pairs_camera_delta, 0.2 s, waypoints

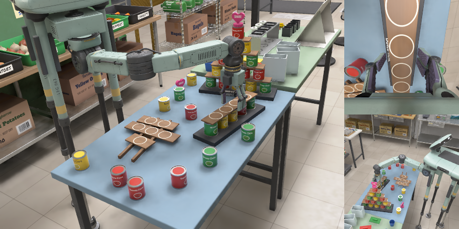R 250 -47 1443, 8 87 48, 72 29 -63, 76. Base. Camera 769, -8 -87 -48

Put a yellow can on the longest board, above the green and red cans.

position x=+0 y=+0 z=+0 rotation rx=+0.0 ry=+0.0 rz=-0.1 grip=+1 | base forward=-1 left=+0 turn_left=+0.0
